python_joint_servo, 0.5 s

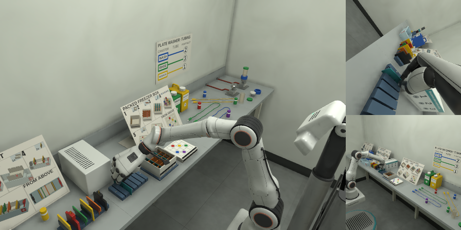R joints -8 18 101 47 52 -140, 674 233 53, 43 10 -90, 4 99 13, 0, tips 22 57 176, 24 77 177, 9 62 98, -14 57 88, -30 57 79. Torso joints 329. Base. Camera -37 800 945, 51 -69 -50, -79 -62 4
arm.servo_j([-0.140, 0.308, 1.768, 0.829, 0.912, -2.448])
arm.gripper.move(0.000)
arm.move_thumb(0.022, 0.057, 0.176)
arm.move_index(0.024, 0.077, 0.177)
arm.move_middle(0.009, 0.062, 0.098)
arm.move_ring(-0.014, 0.057, 0.088)
arm.move_little(-0.030, 0.057, 0.079)
torso.move(0.329)
base.move(0.000, 0.000, 0.000)

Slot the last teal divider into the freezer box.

arm.servo_j([-0.140, 0.295, 1.755, 0.802, 0.928, -2.421])
arm.move_thumb(0.022, 0.066, 0.173)
arm.move_index(0.025, 0.069, 0.175)
arm.move_middle(0.009, 0.062, 0.090)
arm.move_ring(-0.015, 0.059, 0.080)
arm.move_little(-0.030, 0.059, 0.073)
